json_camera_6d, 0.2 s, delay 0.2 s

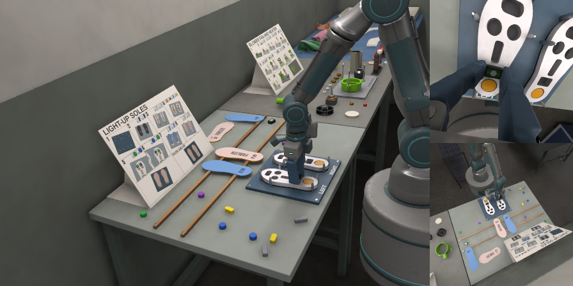R 277 102 1376, 16 83 54, 48 -54 69, 31. Base. Camera 1594, -10 -88 -46
{"arm": {"position": [0.277, 0.102, 1.376], "rotation": [-0.865, -0.151, 0.479, 0.478, -0.543, 0.691], "gripper": 0.031}, "base": [0.000, 0.000, 0.000]}

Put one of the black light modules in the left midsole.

{"arm": {"position": [0.278, 0.100, 1.377], "rotation": [-0.865, -0.150, 0.479, 0.479, -0.536, 0.695], "gripper": 0.046}, "base": [0.000, 0.000, 0.000]}
